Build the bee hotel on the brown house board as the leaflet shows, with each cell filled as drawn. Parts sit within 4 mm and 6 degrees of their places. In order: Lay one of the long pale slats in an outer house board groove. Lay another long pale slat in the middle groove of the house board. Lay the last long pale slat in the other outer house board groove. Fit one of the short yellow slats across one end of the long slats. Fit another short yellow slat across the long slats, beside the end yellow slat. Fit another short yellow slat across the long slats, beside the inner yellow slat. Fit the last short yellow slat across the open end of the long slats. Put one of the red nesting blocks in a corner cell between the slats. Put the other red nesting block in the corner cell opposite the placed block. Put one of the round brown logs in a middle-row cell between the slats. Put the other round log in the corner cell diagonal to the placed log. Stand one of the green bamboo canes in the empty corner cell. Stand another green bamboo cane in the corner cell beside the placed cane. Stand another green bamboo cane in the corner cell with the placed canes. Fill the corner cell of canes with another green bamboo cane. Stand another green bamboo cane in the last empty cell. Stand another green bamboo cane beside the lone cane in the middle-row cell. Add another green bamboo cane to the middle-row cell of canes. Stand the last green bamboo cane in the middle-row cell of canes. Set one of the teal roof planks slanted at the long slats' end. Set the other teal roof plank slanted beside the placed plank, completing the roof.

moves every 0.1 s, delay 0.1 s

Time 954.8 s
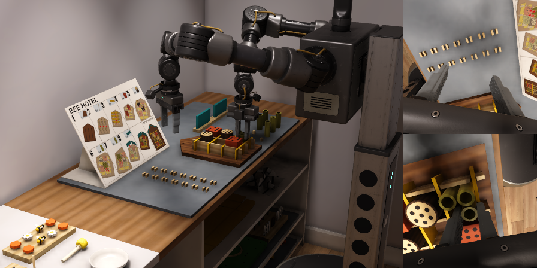C521 R541713783500600500588500452023e554612833 L475684729500600500448500585067e496596675

hold
hold
hold
R501499500
hold
hold
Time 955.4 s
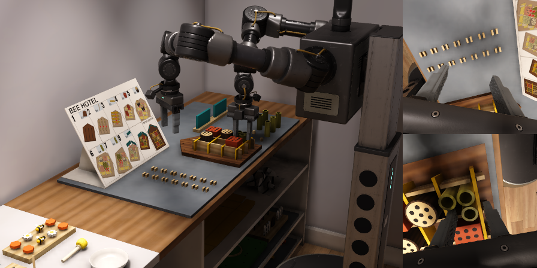C521 R541713783500600500588500453042e554612833 L475684729500600500448500585067e496596675

hold
R500490500
R501479503500501500500
R507474513500506500500e508477515
R515478526500510500500e512478528
R522487537500514500500
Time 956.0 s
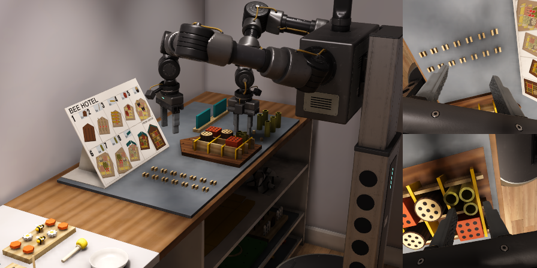C521 R542707784500600500587500450042e555606836 L475684729500600500448500585067e496596675

R526497543500517500500
R527503545500518500500
R526504545500518499500
R526504545500518499500e523501543
R527504545500518500500
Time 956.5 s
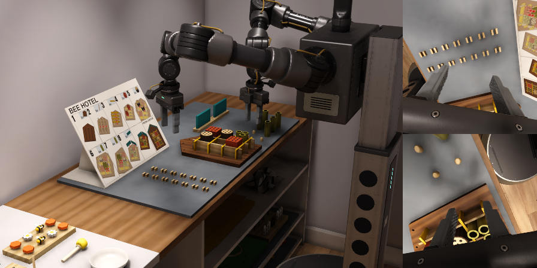C521 R554704805500600500569500428042e564604857 L475684729500600500448500585067e496596675

R527504545500518500500
R526504543500517499500
R521503536500514499500
R516502528501511500500
R509501515501506500500
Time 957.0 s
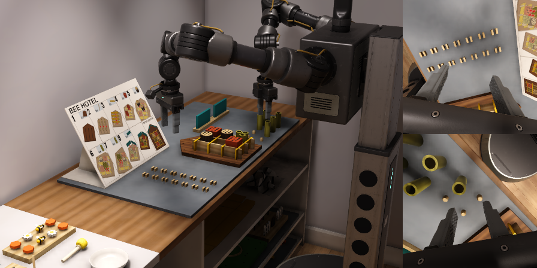C521 R566706826500600499546499411042e578606877 L475684729500600500448500585067e496596675

hold
R500500500
hold
hold
R500508500
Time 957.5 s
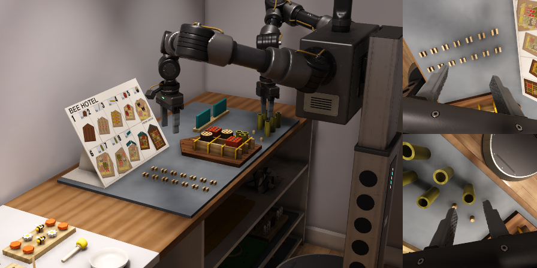C521 R569706830500600500541500409042e581606880 L475684729500600500448500585067e496596675

R500516500e495512498
R500522500
R500520500
R500513500
hold
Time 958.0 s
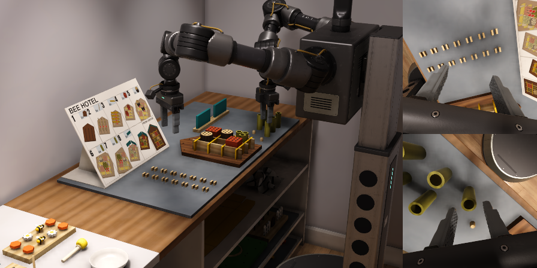C521 R569714830500600500541500409042e579612880 L475684729500600500448500585067e496596675

hold
hold
R500500500500500500476
hold
hold
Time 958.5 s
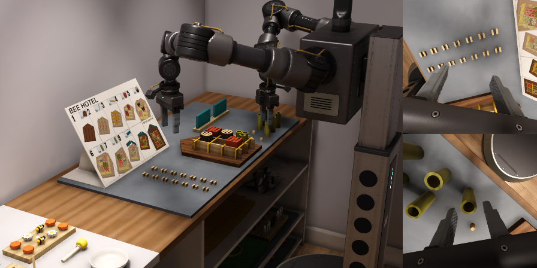C521 R569715830500600500541500409032e579613880 L475684729500600500448500585067e496596675

hold
hold
hold
R500500500500500500493
R500500500500500500504
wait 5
R500487500
R498473497
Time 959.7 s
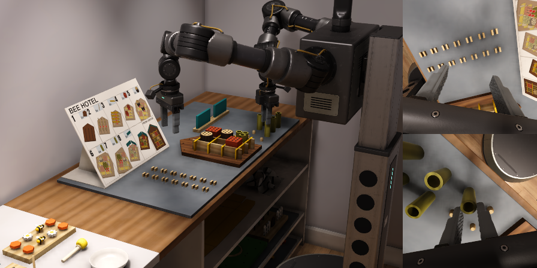C521 R569715830500600500541500409023e579613880 L475684729500600500448500585067e496596675

R488466485
R478467471
R469473461e475474462
R464478456e473479456
R463482453e473485454
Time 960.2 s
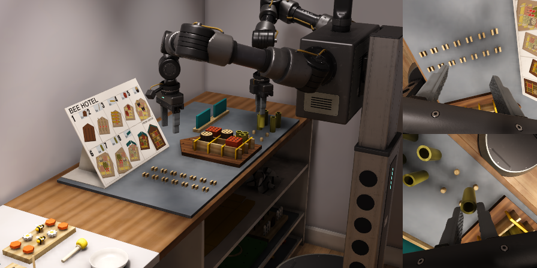C521 R559700818500600500541500409023e574601871 L475684729500600500448500585067e496596675

R463482453e476488454
R463482453e479490454
R464482454e482491454
R464483454e484493453
R466486457e487494455
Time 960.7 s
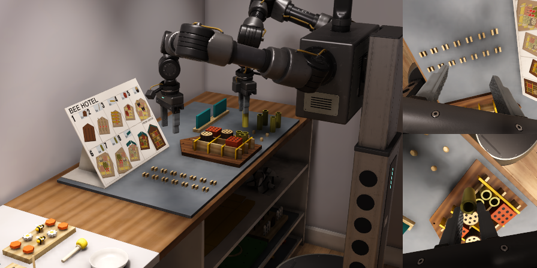C521 R541691795501600501541500409023e563595848 L475684729500600500448500585067e496596675

R477501470
R488515484
R497517496
R499509501
hold
